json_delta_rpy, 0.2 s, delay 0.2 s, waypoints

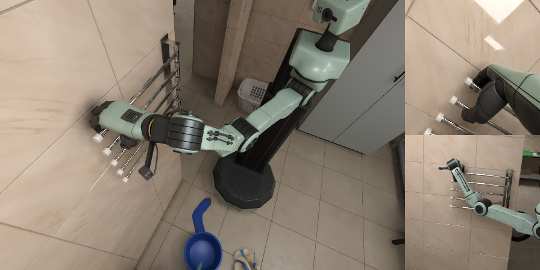R 692 -492 1453, -2 -50 -87, -4 -86 50, 60, tips 20 17 149, 27 96 150, 5 96 150, -16 96 145. Camera 893 -164 1931, -54 -18 -82, -41 91 7

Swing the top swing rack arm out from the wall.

{"arm": {"position": {"x": -0.3, "y": 0.7, "z": -5.2}, "rotation": {"roll": 0.0, "pitch": 0.1, "yaw": 0.1}, "thumb": {"thumb_x": -0.1, "thumb_y": -1.2, "thumb_z": 0.3}, "index": {"index_x": 0.0, "index_y": -0.4, "index_z": 0.0}, "ring": {"ring_x": 0.0, "ring_y": 0.3, "ring_z": 0.0}}}
